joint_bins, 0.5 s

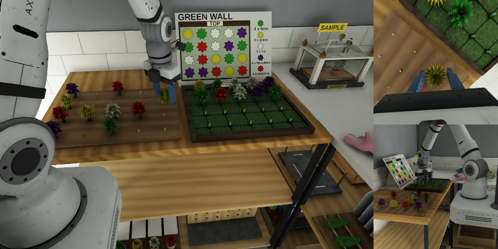R joints 29 27 120 -2 28 15, 468 -234 91, 7 -6 -100, -68 -74 0, 52. Torso joints 512. Base. Camera -199 -246 499, 78 -7 -62, -8 -100 2

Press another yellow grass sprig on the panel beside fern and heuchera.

163 132 86 135 165 87 92 128 128 128 128
